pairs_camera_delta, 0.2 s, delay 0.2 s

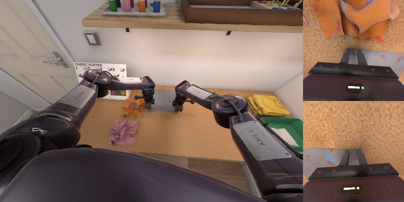R 202 73 832, 0 55 83, -8 83 -55, 26. L -22 54 845, 0 55 83, 8 -83 55, 24. Base. Camera 730, 0 -59 -81

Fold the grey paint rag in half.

R: position x=+0 y=+3 z=+1 rotation rx=-0.3 ry=-0.1 rz=+0.1 grip=-1 | L: position x=+0 y=+2 z=+1 rotation rx=-0.1 ry=+0.0 rz=+0.0 grip=+3
